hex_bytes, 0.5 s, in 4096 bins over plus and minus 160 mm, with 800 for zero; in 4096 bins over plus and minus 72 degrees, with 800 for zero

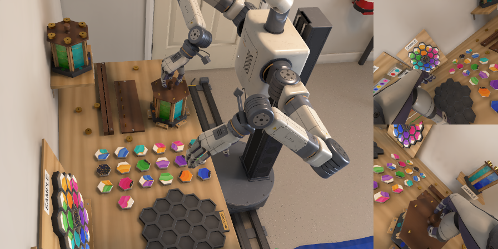R 48 1024 1138, -1 100 -1, -92 -2 -40, 21, tips 15 22 124, 15 72 125, 6 44 73, -10 41 65, -21 39 59. L 160 889 685, 0 100 0, 98 0 21, 96, tips 15 12 123, 21 -106 124, 4 -106 125, -13 -107 122, -28 -104 102. Base. Camera 1197, 8 74 67, 99 -11 0

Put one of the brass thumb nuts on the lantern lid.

800806670800800800C7D8008008008008008008008008008007F280C800800800800800800800800800000800800800800800800800800800800800800800800800800800800
